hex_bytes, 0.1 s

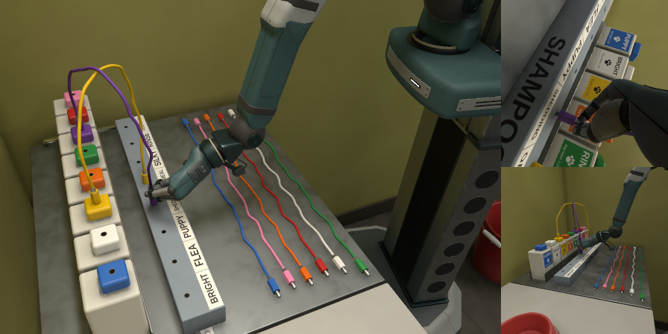R -201 630 684, -85 47 24, -27 0 -96, 0, tips 14 40 125, 16 56 126, 6 43 74. Base. Camera 726, 1 64 77, 100 -1 0

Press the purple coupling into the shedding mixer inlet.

800800806800800800FF180C8567D680E7B07D1800800800800800800
